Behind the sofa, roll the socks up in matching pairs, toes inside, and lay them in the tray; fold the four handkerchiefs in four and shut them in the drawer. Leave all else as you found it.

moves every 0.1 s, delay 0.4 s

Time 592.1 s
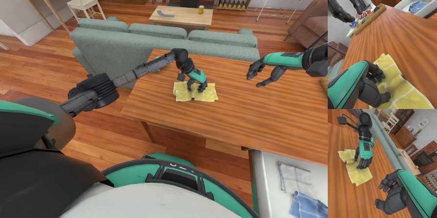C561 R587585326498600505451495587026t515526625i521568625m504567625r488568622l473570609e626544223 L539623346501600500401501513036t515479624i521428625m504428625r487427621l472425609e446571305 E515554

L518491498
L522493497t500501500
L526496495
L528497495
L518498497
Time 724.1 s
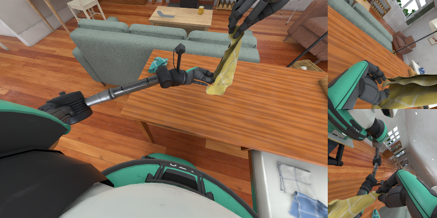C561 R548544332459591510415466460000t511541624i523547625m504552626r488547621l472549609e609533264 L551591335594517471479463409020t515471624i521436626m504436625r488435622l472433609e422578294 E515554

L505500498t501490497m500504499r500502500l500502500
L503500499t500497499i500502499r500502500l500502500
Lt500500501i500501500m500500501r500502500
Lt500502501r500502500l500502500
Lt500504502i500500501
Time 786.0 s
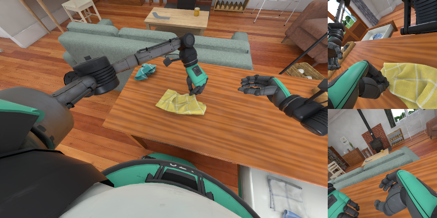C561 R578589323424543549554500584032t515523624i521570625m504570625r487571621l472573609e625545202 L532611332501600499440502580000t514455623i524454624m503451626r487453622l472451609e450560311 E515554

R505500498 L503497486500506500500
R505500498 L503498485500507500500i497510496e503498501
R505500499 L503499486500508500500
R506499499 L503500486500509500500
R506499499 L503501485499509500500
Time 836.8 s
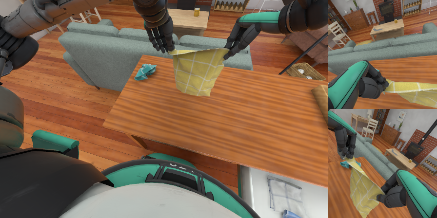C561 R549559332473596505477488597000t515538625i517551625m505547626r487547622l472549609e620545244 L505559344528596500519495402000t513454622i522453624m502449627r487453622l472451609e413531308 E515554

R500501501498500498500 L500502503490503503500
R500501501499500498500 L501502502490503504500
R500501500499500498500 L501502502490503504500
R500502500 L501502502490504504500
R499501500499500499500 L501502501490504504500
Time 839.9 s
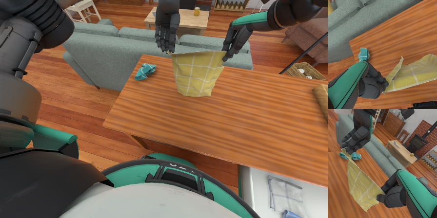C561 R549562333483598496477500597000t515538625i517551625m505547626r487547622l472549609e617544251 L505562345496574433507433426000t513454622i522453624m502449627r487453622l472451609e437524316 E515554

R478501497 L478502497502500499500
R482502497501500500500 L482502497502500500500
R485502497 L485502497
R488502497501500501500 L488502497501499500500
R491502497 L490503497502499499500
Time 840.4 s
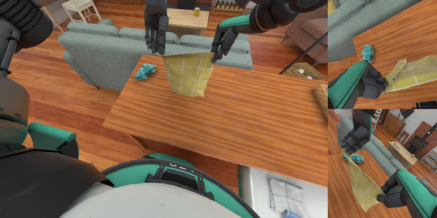C561 R540563333483599497477499597000t515538625i517551625m505547626r487547622l472549609e614543256 L496563345497575434507435425000t513454622i522453624m502449627r487453622l472451609e426522313 E515554

R494503497501500500500 L493504497
R497504496501500500500 L497505496502500500500
R500505496 L501507496
R504507496501500500500 L504512496502500500500
R507508495 L507516496
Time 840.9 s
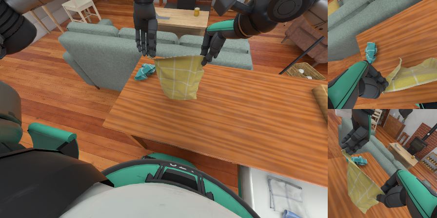C561 R531564331482598498477497597000t515538625i517551625m505547626r487547622l472549609e611545259 L487564343499578437507437422000t513454622i522453624m502449627r487453622l472451609e417523310 E515554

R508509495 L509517495502500500500
R509508496501500501500 L510516495
R511507496 L511513496
R512506497 L511510497501499500500
R513505498 L513508498502499499500
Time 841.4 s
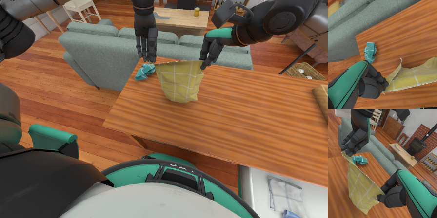C561 R532568329483598500477496597000t515538625i517551625m505547626r487547622l472549609e613546257 L488570341499580440507440421000t513454622i522453624m502449627r487453622l472451609e416525309 E515554

R514504499501500500500 L515508498
R516504499 L516507499501500499500e510499504
R518504499 L517506499501499499500
R518504500 L517505500502499499500
R518504500 L517505500
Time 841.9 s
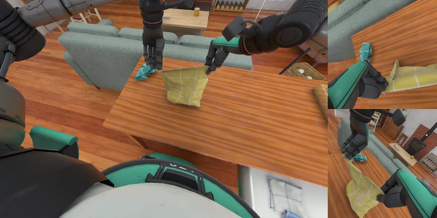C561 R537571328482598501477495597000t515538625i517551625m505547626r487547622l472549609e617548251 L493576340499581441508441419000t513454622i522453624m502449627r487453622l472451609e419528311 E515554

R517503501501500500500 L517504501501499499500
R517503501 L516503501502499499500
R516503502501500500500 L516502502
R516503502 L515501502502500499500
R516503504501500501500 L515501503503499499500
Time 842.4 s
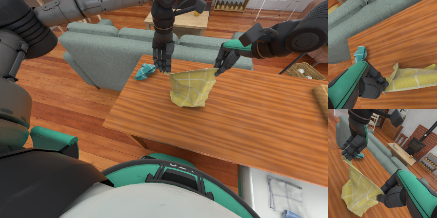C561 R546574328482598502477494597000t515538625i517551625m505547626r487547622l472549609e620547243 L503580340501582443508443418000t513454622i522453624m502449627r487453622l472451609e425528313 E515554

R516503505501500501500 L515501505503499499500
R516503506501500500500 L515501506502499499500
R516503506501500500500 L516501506502500499500
R516502507502500500500 L516501507503500499500
R516502507 L514500507
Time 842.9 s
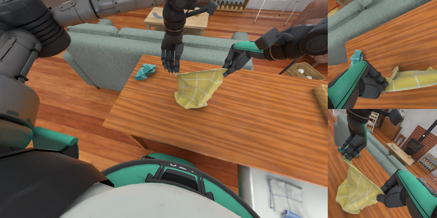C561 R555576329481598504477492597000t515538625i517551625m505547626r487547622l472549609e622547238 L512581341503584446508446416000t513454622i522453624m502449627r487453622l472451609e432529315 E515554

R510501504 L509499504502499500500
R503500501
hold
hold
L499500500
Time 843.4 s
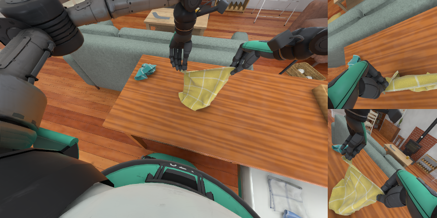C561 R564577333481598506477490597000t515538625i517551625m505547626r487547622l472549609e623546235 L520582345504586449508449414000t513454622i522453624m502449627r487453622l472451609e439529316 E515554

hold
hold
hold
R500498507501500501500e499498505 L499498507501500500500
R499497514 L499497514503500500500
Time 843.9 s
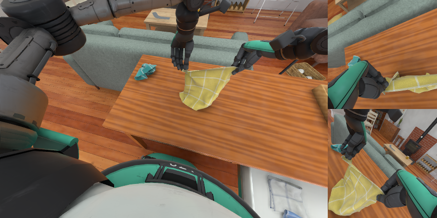C561 R564577333481598506477490597000t515538625i517551625m505547626r487547622l472549609e624546235 L521582345505587450508450414000t513454622i522453624m502449627r487453622l472451609e440529317 E515554

R499497517501500500500 L499497517504500500500e503494500
R499498517502500500500 L499498516504500500500
R500498516 L499498515505501500500
R499498516502500501500 L499498515505501500500
R499499516 L499498516505500500500
R499499516502501500500 L498500516505500501500
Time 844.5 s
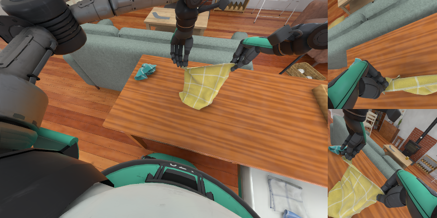C561 R564577337480598507477489597000t515538625i517551625m505547626r487547622l472549609e622546238 L520581349505588453508453412000t513454622i522453624m502449627r487453622l472451609e441528317 E515554

R498500516502501499500 L498500516505500501500
R498501516502501499500 L497500516505500500500
R498502516502501499500 L497501516505500500500
R498502516502501499500 L497502516505500500500
R498503516502501499500 L498502515505500501500
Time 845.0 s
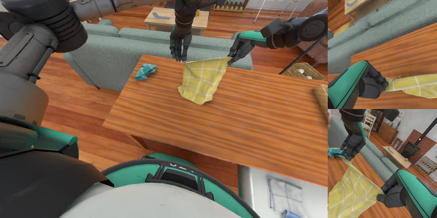C561 R563576347480597510477486596000t515538625i517551625m505547626r487547622l472549609e619548245 L520581359504592461508461408000t513454622i522453624m502449627r487453622l472451609e442527317 E515554

R498503516502501499500 L498502515505500501500
R499503516 L499502515506500500500
R499503516502501499500 L499502515506500500500
R499504515502501499500 L499503515505499500500
R499505515502501499500 L499504515505499500500e506499501
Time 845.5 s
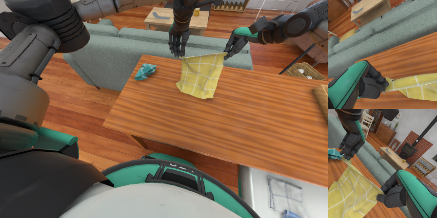C561 R562578356481597513479483596000t515538625i517551625m505547626r487547622l472549609e616550251 L518582367503595469508469405000t513454622i522453624m502449627r487453622l472451609e444528317 E515554

R500505515502501498500 L499504515505500501500
R500506515 L500504515505500501500
R500506515502501499500 L500505514505500500500
R500506514 L500505513505500500500
R500504508 L500503508
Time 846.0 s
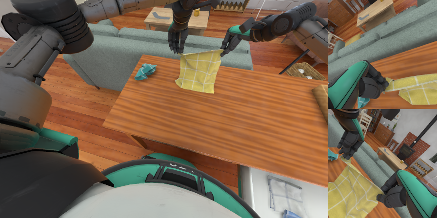C561 R562580364483597516480481596000t515538625i517551625m505547626r487547622l472549609e611551257 L518584376503597478509478403000t513454622i522453624m502449627r487453622l472451609e446528317 E515554

L500501503502500500500
R500500500
hold
hold
hold
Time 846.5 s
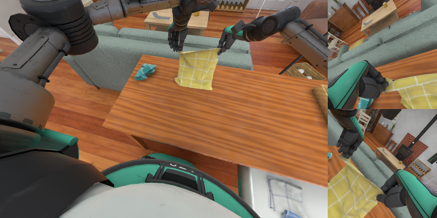C561 R561583371485597518481480596000t515538625i517551625m505547626r487547622l472549609e607552262 L518586383502599485509485402000t513454622i522453624m502449627r487453622l472451609e448529317 E515554

hold
hold
R507500497 L506501498
R513501496e507496493 L512503497
R516502495 L516504496
R517502496500501499500 L516503497500500501500
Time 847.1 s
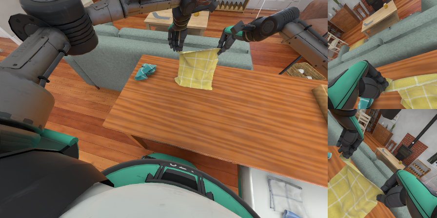C561 R561583372485597518481479596000t515538625i517551625m505547626r487547622l472549609e607552262 L518586383502599486509486401000t513454622i522453624m502449627r487453622l472451609e448529317 E515554

R516502496 L515503497
R515502496 L515503497
R515502495501500499500 L515504497
R515503495501501499500 L515504498501501500500
R515503495501501499500 L515504498
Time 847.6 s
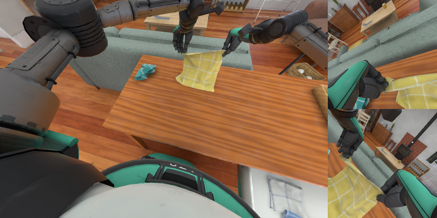C561 R568585370486597518481479596000t515538625i517551625m505547626r487547622l472549609e610552259 L524588382501599486509486401000t513454622i522453624m502449627r487453622l472451609e454530317 E515554

R514504495501501499500 L515504498501501500500
R514504495501501498500 L515505498
R513503496 L514504499501500500500
R509501498501501499500 L509502499
hold
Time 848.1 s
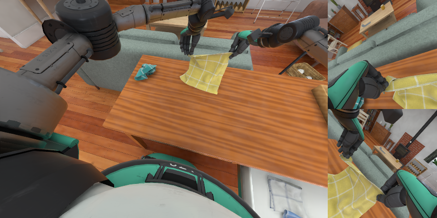C561 R576586368488597520482478596000t515538625i517551625m505547626r487547622l472549609e613552255 L533590381501599486508486401000t513454622i522453624m502449627r487453622l472451609e462532316 E515554

R500500499500500500500
L499500500
hold
hold
R501506499501503500500 L504504505503504500500
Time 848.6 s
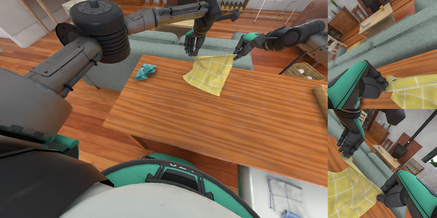C561 R581588367490597521483477596000t515538625i517551625m505547626r487547622l472549609e614552252 L537591380501599487508487401000t513454622i522453624m502449627r487453622l472451609e468533314 E515554

R501513498502506501500 L507507510505507500500
R501517497503507501500 L508510511506508500500e506503498
R501515497503507500500 L508510509506508500500
R500515497503507500500 L506510507506508499500
R499514497503507500500 L504510504506507499500
R498514496503507500500 L501511502506507499500
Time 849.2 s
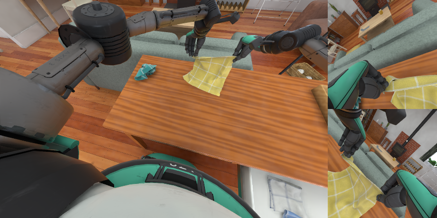C561 R581590366490597522486477596000t515538625i517551625m505547626r487547622l472549609e615554251 L539593382500599490504490401000t513454622i522453624m502449627r487453622l472451609e469535314 E515554

R498514494503506500500 L500511500505507499500
R497514492504506499500 L500512498504506499500
R495514491505505499500 L499512496504506499500
R494513490505505499500e500510490 L498513494504506500500
R494512489504505499500 L497512494503505500500
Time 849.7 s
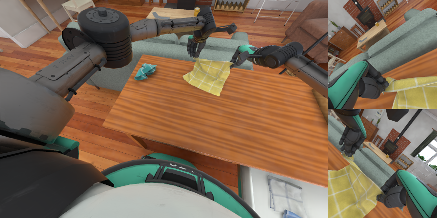C561 R581598365493595529500471596000t515538625i517551625m505547626r487547622l472549609e615558247 L542599386500600501489501401000t513454622i522454624m502449627r487453622l472451609e468537314 E515554

R494511489504503498500 L497511493502504499500
R494511489505502498500 L496511492502502499500
R493510489505502499500 L495510490502501499500
R492510488504502499500 L493509489501501499500e488499502
R492509488504502499500 L491509488501502500500
